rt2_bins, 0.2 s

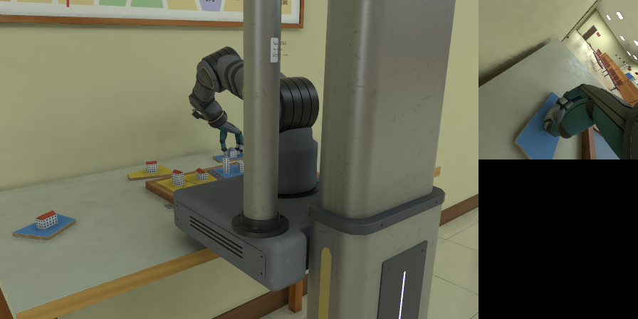R 584 -253 22, 0 0 -100, -16 -99 0, 24, tips 13 21 105, 17 58 105, 3 57 105. Base. Camera -530 552 378, 77 -58 -27, -60 -80 0

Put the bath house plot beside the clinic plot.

0 128 128 129 128 128 128 227 128 129 127 128 129 128 128 130 128 128 128 128
